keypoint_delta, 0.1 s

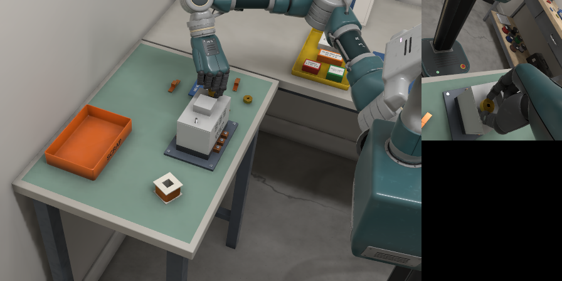R 66 851 1022, -1 100 0, 41 0 -91, 10, tips 14 28 124, 16 61 125, 7 45 63, -10 43 56, -22 42 51. Base. Camera 977, 5 71 70, 100 -7 0

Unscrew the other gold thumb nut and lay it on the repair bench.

R502500500498499486504499517t504517495i503483493m500500500r500500500l500500500 B500500500
